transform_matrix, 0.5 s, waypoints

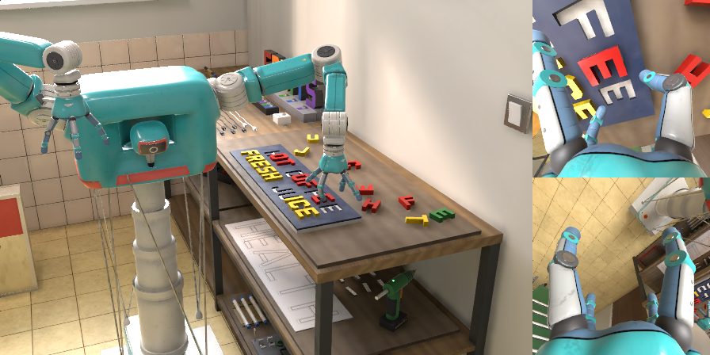R 359 -217 323, 0 0 -100, 0 100 0, 126, tips 0 -73 123, 72 0 123, 0 72 123, -72 0 123. L 354 484 70, 0 1 -100, -42 91 1, 68, tips 0 41 123, 97 0 108, 0 -41 123, -97 0 108. Base. Camera 1844 -268 844, -86 31 -40, 35 94 -2
right matrix: -1.000 -0.001 -0.001 0.359 -0.001 1.000 0.000 -0.217 0.001 0.000 -1.000 0.323; gripper: 0.126; thumb: 0.000 -0.073 0.123; index: 0.072 0.000 0.123; middle: 0.000 0.072 0.123; ring: -0.072 0.000 0.123
left matrix: -0.907 -0.420 -0.001 0.354 -0.420 0.907 0.006 0.484 -0.002 0.006 -1.000 0.070; gripper: 0.068; thumb: 0.000 0.041 0.123; index: 0.097 0.000 0.108; middle: 0.000 -0.041 0.123; ring: -0.097 0.000 0.108
base: 0.000 0.000 0.000

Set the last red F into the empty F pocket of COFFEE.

left matrix: -0.488 -0.873 -0.002 0.389 -0.873 0.488 -0.002 0.621 0.003 0.001 -1.000 0.069; gripper: 0.069; index: 0.096 0.000 0.108; middle: 0.000 -0.042 0.123; ring: -0.096 0.000 0.108
